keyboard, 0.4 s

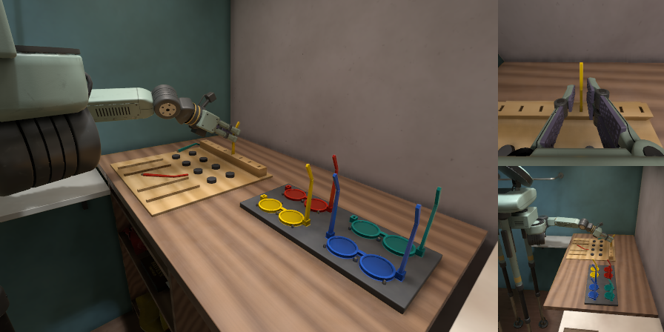R -53 225 843, 67 48 56, 64 0 -77, 20. Base. Camera 1135, 1 37 93, 100 -3 0

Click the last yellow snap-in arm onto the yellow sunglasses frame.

> d2 f3 w1 k10 j12
